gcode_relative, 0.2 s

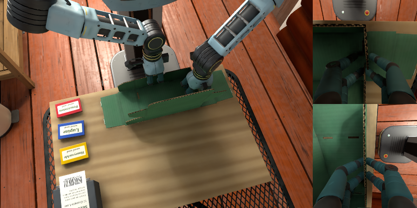R 350 -37 790, 10 0 -100, -100 -1 -10, 0, tips 19 -4 130, 19 8 130, -19 8 130, -19 -4 130. L 419 104 769, -4 0 -100, -1 100 0, 24, tips 18 17 133, 19 -23 133, -19 -7 128, -19 7 128. Base. Camera 773 -133 1560, -39 10 -92, 24 97 0

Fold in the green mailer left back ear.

T1 G91 G1 X-1.5 Y-1.0 Z-0.1
T2 G91 G1 X0.7 Y0.6 Z1.9 A0.0 B0.0 C0.0 S22.2
